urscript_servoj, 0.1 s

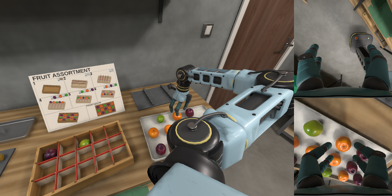R joints 74 131 -90 107 -83 76 -96, 172 -612 80, 0 0 -100, -34 -94 0, 52, tips 19 -34 131, 19 34 131, -19 34 131, -19 -34 131. L joints 28 120 -6 119 -55 97 -68, 320 384 297, 0 0 -100, 0 -100 0, 112, tips 19 66 131, 19 -66 131, -19 -66 131, -19 66 131. Torso joints 643. Base. Head -62 38. Camera 91 -77 556, 37 -70 -61, -89 -46 0
servoj([1.2975, 2.2893, -1.5777, 1.8634, -1.4537, 1.3180, -1.6697]) # right
rq_move(137) # right
set_thumb([0.019, -0.034, 0.131]) # right
set_index([0.019, 0.034, 0.131]) # right
set_middle([-0.019, 0.034, 0.131]) # right
set_ring([-0.019, -0.034, 0.131]) # right
servoj([0.4809, 2.0868, -0.0983, 2.0687, -0.9587, 1.6998, -1.1853]) # left
rq_move(0) # left
set_thumb([0.019, 0.066, 0.131]) # left
set_index([0.019, -0.066, 0.131]) # left
set_middle([-0.019, -0.066, 0.131]) # left
set_ring([-0.019, 0.066, 0.131]) # left
set_torso([0.643])
set_base([0.000, 0.000, 0.0000])
set_head([-1.0886, 0.6597])

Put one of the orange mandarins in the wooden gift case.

servoj([1.3067, 2.2561, -1.6811, 1.8441, -1.4869, 1.2243, -1.6651]) # right
servoj([0.4802, 2.0874, -0.0968, 2.0674, -0.9579, 1.7011, -1.1859]) # left
set_base([0.000, 0.000, -0.0004])
set_head([-1.0863, 0.6600])
